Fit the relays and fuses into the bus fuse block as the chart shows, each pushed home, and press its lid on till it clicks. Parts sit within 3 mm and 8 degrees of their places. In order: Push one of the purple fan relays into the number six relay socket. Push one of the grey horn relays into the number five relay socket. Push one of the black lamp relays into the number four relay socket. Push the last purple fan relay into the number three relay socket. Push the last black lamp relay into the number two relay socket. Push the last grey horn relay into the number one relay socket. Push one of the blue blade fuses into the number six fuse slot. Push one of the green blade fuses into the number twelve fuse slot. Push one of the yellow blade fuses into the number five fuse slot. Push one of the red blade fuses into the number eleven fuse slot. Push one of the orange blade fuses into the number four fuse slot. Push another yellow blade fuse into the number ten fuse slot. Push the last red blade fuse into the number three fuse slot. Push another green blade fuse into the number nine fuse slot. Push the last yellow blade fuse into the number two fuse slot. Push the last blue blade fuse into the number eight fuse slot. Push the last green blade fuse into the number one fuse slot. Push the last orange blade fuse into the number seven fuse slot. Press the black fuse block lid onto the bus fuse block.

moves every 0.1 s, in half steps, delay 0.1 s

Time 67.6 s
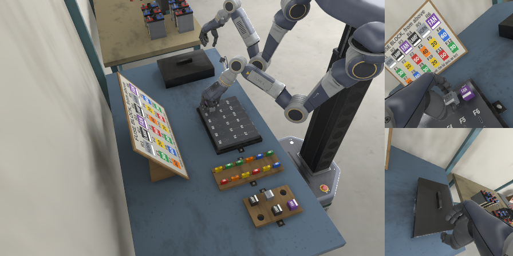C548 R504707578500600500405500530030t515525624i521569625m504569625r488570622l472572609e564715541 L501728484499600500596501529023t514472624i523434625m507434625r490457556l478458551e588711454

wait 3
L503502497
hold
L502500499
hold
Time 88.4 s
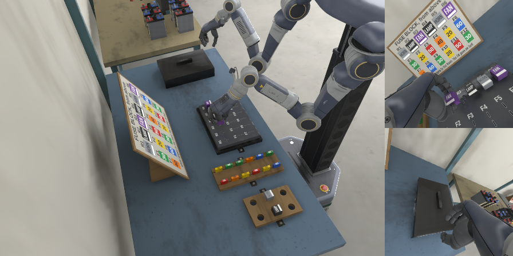C548 R504707578500600500405500530030t515525624i521569625m504569625r488570622l472572609e564715541 L508726462499600499596501527023t515473624i524435625m507435625r490458556l478458551e598716448

hold
hold
hold
hold
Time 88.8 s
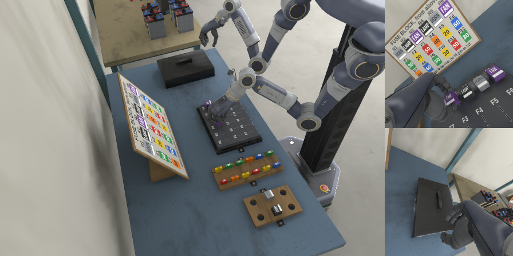C548 R504707578500600500405500530030t515525624i521569625m504569625r488570622l472572609e564715541 L508728462499600500596501527023t515473624i524435625m507435625r490458556l478458551e598716448

hold
hold
L502500499
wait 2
L502506501
L502510501500498500500
L502510501
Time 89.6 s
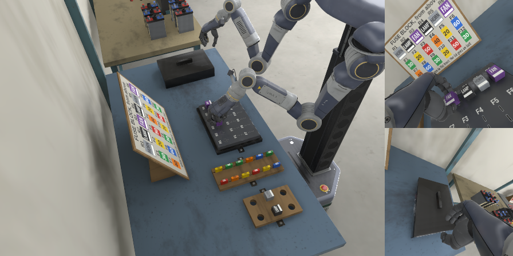C548 R504707578500600500405500530030t515525624i521569625m504569625r488570622l472572609e564715541 L508729462499600500596501528023t515473624i524435625m507435625r490458556l478458551e598717447

L502510501
L502510501
L502510499
L502510499
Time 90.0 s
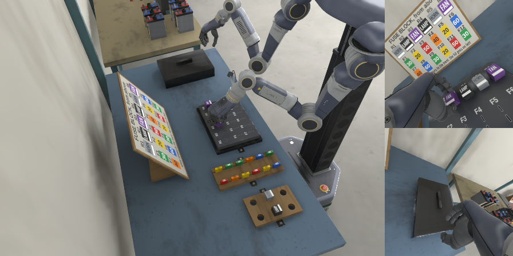C548 R504707578500600500405500530030t515525624i521569625m504569625r488570622l472572609e564715541 L508731462499600500596501528023t515473624i524435625m507435625r490458556l478458551e599717447

hold
hold
L502514499
L502522499
L502526499
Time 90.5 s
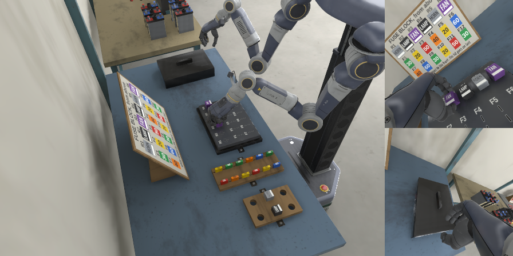C548 R504707578500600500405500530030t515525624i521569625m504569625r488570622l472572609e564715541 L508731463498600500596502528023t514473624i524435625m507436625r490458556l478458551e600717447

L502528499
L503528497501498498500
Lt503480494i499508498r500499500
hold
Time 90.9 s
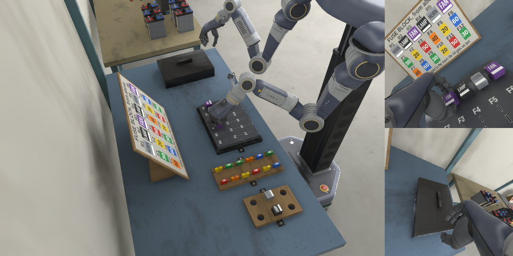C548 R505707578500600500405500530030t515525624i521569625m504569625r488570622l472572609e564715541 L508733463498600500596502529023t514474624i524436624m507436624r490458556l478458551e601717447

L502518499
Lt503485496i499506499m499507498
L502510499t501495499i500502499m500502499
L501502498t500501500i500499500m500499500
L501498498t500502500i500498500m500498500
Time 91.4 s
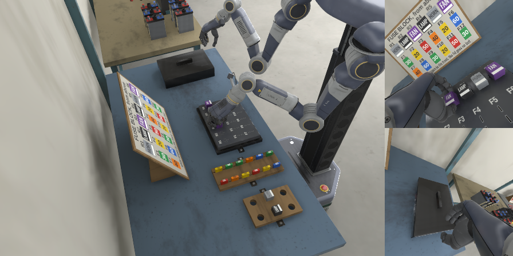C548 R504707578500600500405500530030t515525624i521569625m504569625r488570622l472572609e564715541 L508733463499600500596501529025t514475624i524435625m507435624r490457556l478458551e600717447

L502492499t500503500i500497500m500497500
L504468495i500496500m500497500
L509450484t500502500
L523460450t500501500i500497500m500496500r500500503l500501501
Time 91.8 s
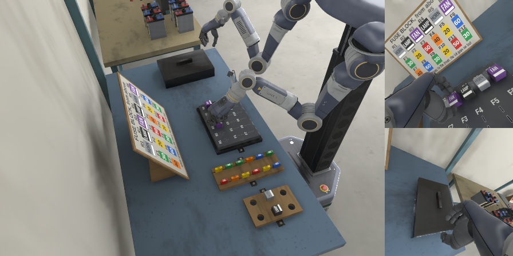C548 R504707578500600500405500530030t515525624i521569625m504569625r488570622l472572609e564715541 L508727461499600500596501529031t514478624i524431625m506432625r490457556l478458551e598716447

L537482417i500498500r500501504l501502505
L544496400t501500501i500498501m500497501l500502504
L547500399r500502506l501502506
L546502401
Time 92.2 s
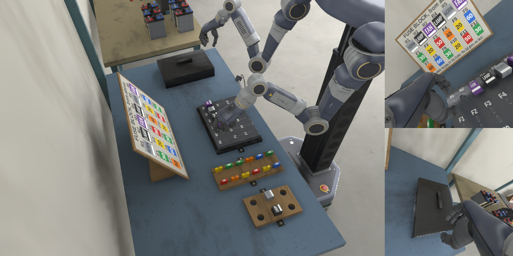C548 R504707578500600500405500530030t515525624i521569625m504569625r488570622l472572609e564715541 L517724441499600500596501529035t515478624i524428626m507428625r490459561l478460556e606719443

L544502400r500501505l501500504
L544502400r500500502l500500502
L546502401
L546502401501500498500
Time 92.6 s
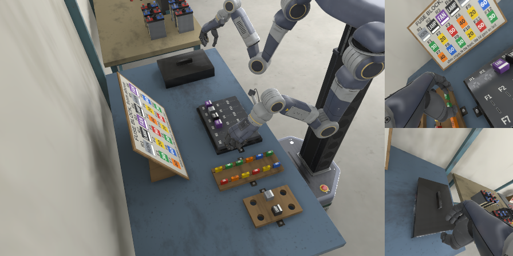C548 R504707578500600500405500530030t515525624i521569625m504569625r488570622l472572609e564715541 L527724419499600500596501528035t515478625i524428626m507428626r490460566l478461560e612720441

L544502400
L544500400
L544500400
L544502400498498499500
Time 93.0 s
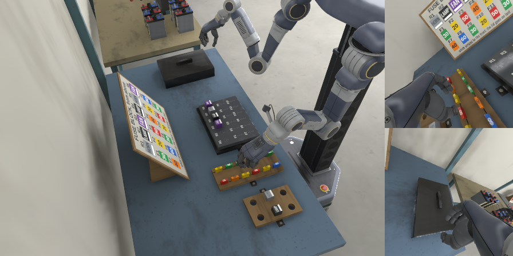C548 R504707578500600500405500530030t515525624i521569625m504569625r488570622l472572609e564715541 L536724397499600501596500528035t515478625i524428626m507428626r490460566l478461560e611720438

L546502401
L546502401
L544504400
L543508402
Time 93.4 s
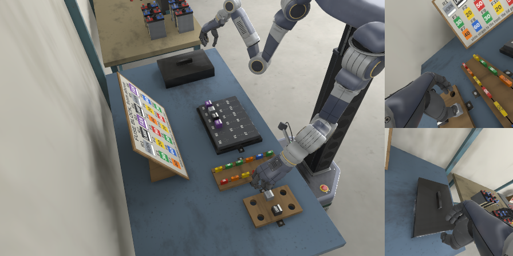C548 R504707578500600500405500530030t515525624i521569625m504569625r488570622l472572609e564715541 L546724375500600500596500529035t515478625i524428626m507428626r490460566l478461560e605718432

L541516410
L528532440
L514542473
L506530493
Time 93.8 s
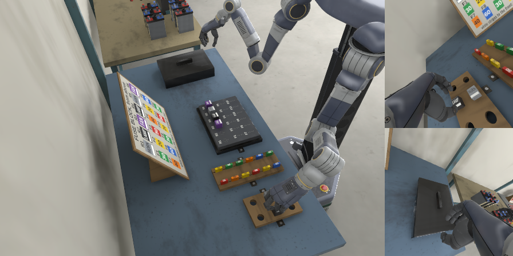C548 R504707578500600500405500530030t515525624i521569625m504569625r488570622l472572609e564715541 L552730362500600501596500529035t515478625i524428626m506428626r490460566l478461560e603717427

hold
L502502501
hold
L502504501
L502516501
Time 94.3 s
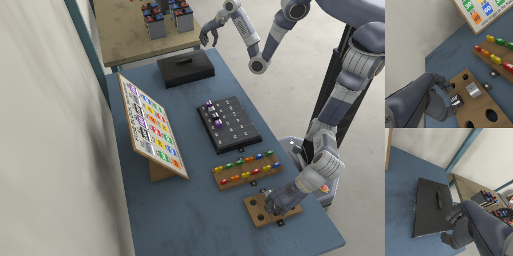C548 R504707578500600500405500530030t515525624i521569625m504569625r488570622l472572609e564715541 L552731361500600500596500529035t515478625i524428626m506428626r490460566l478461560e604717428

L501528502501502498500t500495500i500506500m500505500
L501532502t500494500
L502528501500500500500t500494500i500507500m500506500
L502518501t500498500m500506500
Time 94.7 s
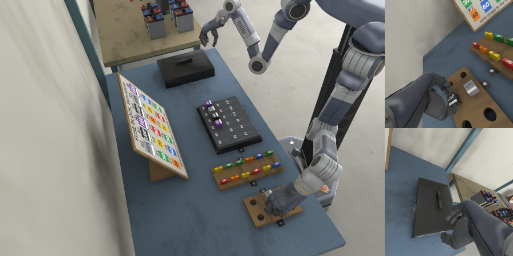C548 R504707578500600500405500530030t515525624i521569625m504569625r488570622l472572609e564715541 L553737362501600500596499528026t515474625i524433626m506432626r490460566l478461560e606718429

Li499503499m500501499
L502506501t501490497i499505498m500503498l501500499
Lt502481494i499508497m499506497r500500497l501500497
Lt502476492i499511497m499509497
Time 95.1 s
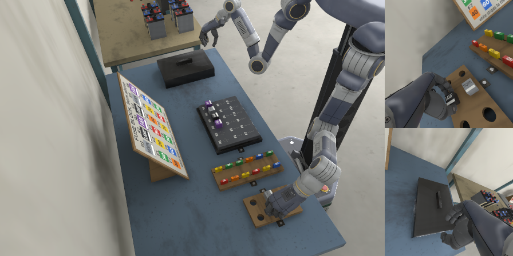C548 R504707578500600500405500530030t515525624i521569625m504569625r488570622l472572609e564715541 L553738362500600500596500529024t515474625i524435625m507434625r490460565l479461559e606718429

Lr500500497l501500497
Lr500500497l501499497
Lt502479494m500510497
L502500501r500500497l500500498
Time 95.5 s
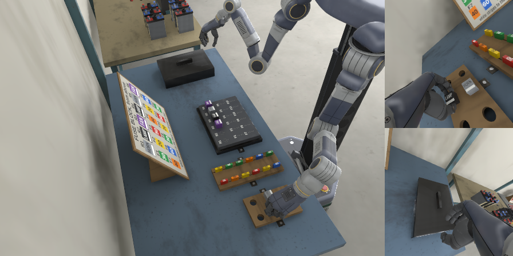C548 R504707578500600500405500530030t515525624i521569625m504569625r488570622l472572609e564715541 L553738362500600500596500529023t515472624i524435626m506434625r490460561l479460555e606718429

L502482501r500499497l500500498
L499458502
L493436517
L485428535r500499498l500499499
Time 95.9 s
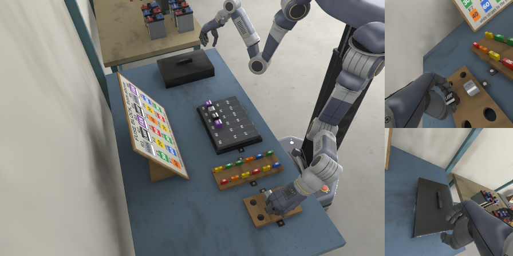C548 R504707578500600500405500530030t515525624i521569625m504569625r488570622l472572609e564715541 L552732362500600500596500529023t515472624i524435626m507434625r490459558l479460553e604717428

L473452563
L462484585
L460500594500498500500m499510496r499499499l500499499
L459500596
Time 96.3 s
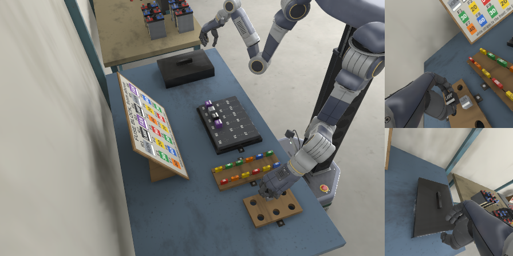C548 R504707578500600500405500530030t515525624i521569625m504569625r488570622l472572609e564715541 L545724377500600500596500529023t515472624i524435626m507434625r490458557l479459552e606719433

L459502596
L459502596502500501500
L460502594
L460500594
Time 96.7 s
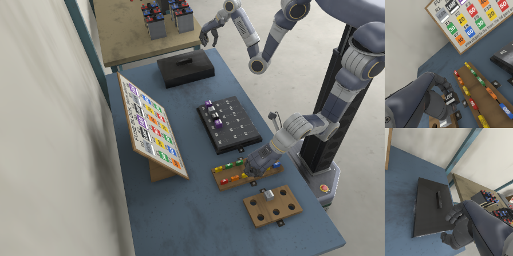C548 R504707578500600500405500530030t515525624i521569625m504569625r488570622l472572609e564715541 L536723398500600500595500530023t515472624i524435626m506434625r490458556l478458551e611720438

L459500596499500502500
L459502596
L459502596
L460500594502498501500
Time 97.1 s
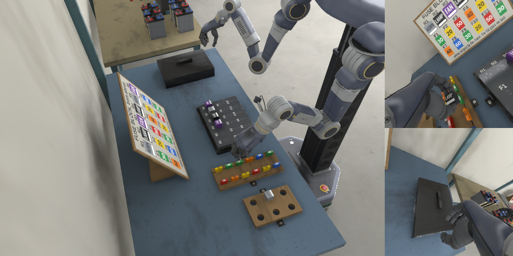C548 R504707578500600500405500530030t515525624i521569625m504569625r488570622l472572609e564715541 L526724419500600500595500530023t515472624i524435626m506434625r490458556l478458551e610720440

L460502594
L459502596
L460502594e467492521
L463504589499500502500
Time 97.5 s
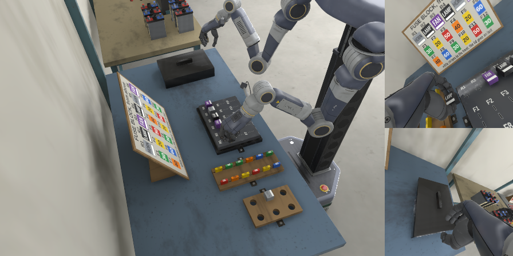C548 R504707578500600500405500530030t515525624i521569625m504569625r488570622l472572609e564715541 L517724440500600500595500531023t515472624i524435626m506434625r490458556l478458551e603718443

L475520564t503478493i498512496r500499499
L487532531
L497524512
hold
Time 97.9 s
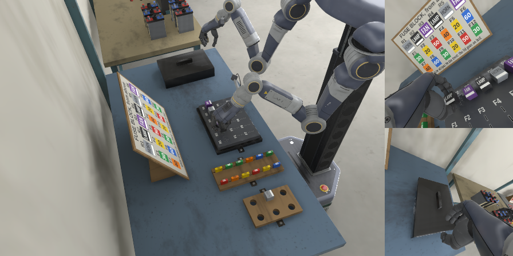C548 R504707578500600500405500530030t515525624i521569625m504569625r488570622l472572609e564715541 L511728452499600500595501531023t515472624i524435625m506434625r490457556l478458551e602718445

hold
hold
L502504499
L502508499500498500500
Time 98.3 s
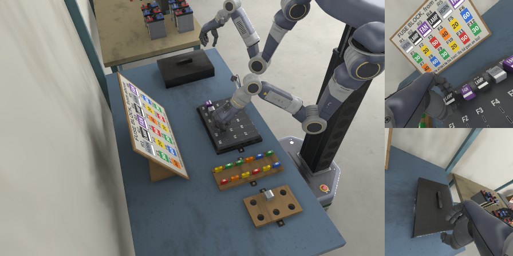C548 R504707578500600500405500530030t515525624i521569625m504569625r488570622l472572609e564715541 L511728452499600500595501531023t515472624i524435625m506434625r490457556l478458551e602718445

L502510501
L500510500
L500512500
L502512499
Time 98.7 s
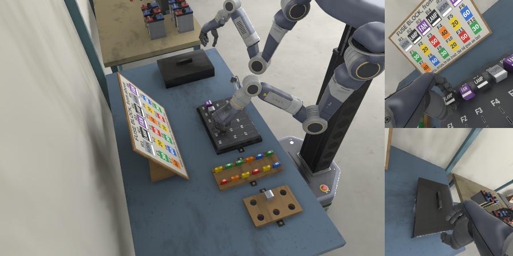C548 R504707578500600500405500530030t515525624i521569625m504569625r488570622l472572609e564715541 L511730452499600500595501532023t515472624i524435625m506435625r490457556l478458551e603718445

hold
hold
L502516501
L502524501
